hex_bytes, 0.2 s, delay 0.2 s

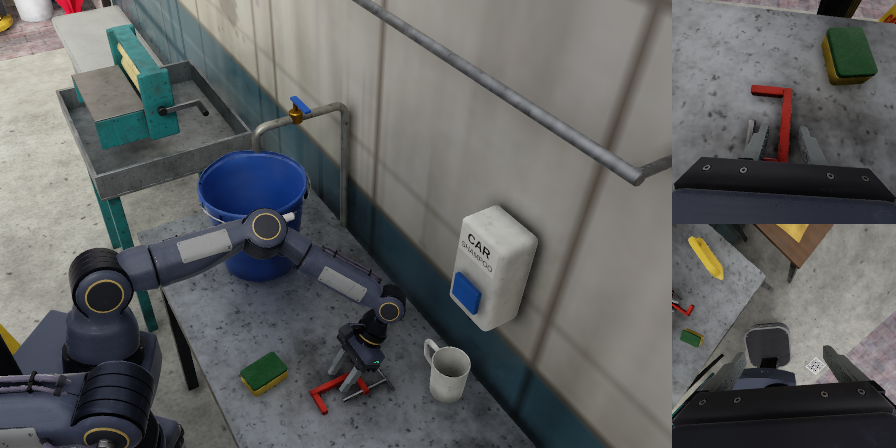R -221 766 346, 0 100 0, -27 0 -96, 110. L 9 1192 832, -49 83 -28, -50 0 87, 42. Camera 1213, 0 66 75, 100 0 0

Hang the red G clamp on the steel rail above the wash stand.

8008008008008008000007F68027FF7F78137FAFB6
